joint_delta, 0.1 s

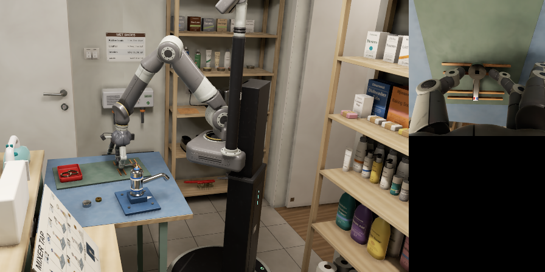R joints -40 33 -25 118 23 36 25, 521 163 43, 6 6 -100, 74 -68 0, 53, tips 0 -39 176, 30 122 160, 0 37 178, -30 124 158. Torso joints 773. Base. Camera -563 1661 834, 37 -87 -33, -91 -40 5

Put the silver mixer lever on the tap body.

R512508513504518480491501t500500500i500503497m500500500r500501500 B500500500
